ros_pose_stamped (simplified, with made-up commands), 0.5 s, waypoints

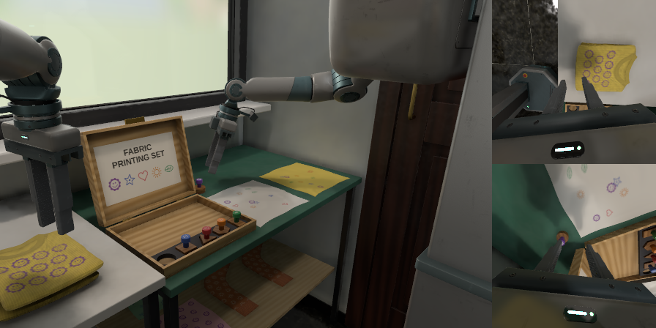R 663 -102 104, 15 28 -95, -86 52 2, 60. L 407 444 203, 0 0 -100, 96 27 0, 40. Base. Camera -194 602 502, 66 -67 -33, -70 -71 3
right_pose: {position: {x: 0.6635, y: -0.1024, z: 0.1041}, orientation: {x: -0.484, y: 0.861, z: 0.085, w: 0.134}}
right_gripper: {position: 0.0599}
left_pose: {position: {x: 0.4071, y: 0.4442, z: 0.2028}, orientation: {x: 0.604, y: 0.797, z: -0.002, w: 0.001}}
left_gripper: {position: 0.0395}
base: {forward: 0.0000, left: 0.0000, turn_left: 0.000}

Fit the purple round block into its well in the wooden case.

right_pose: {position: {x: 0.7056, y: -0.1055, z: 0.0790}, orientation: {x: -0.517, y: 0.839, z: 0.090, w: 0.146}}
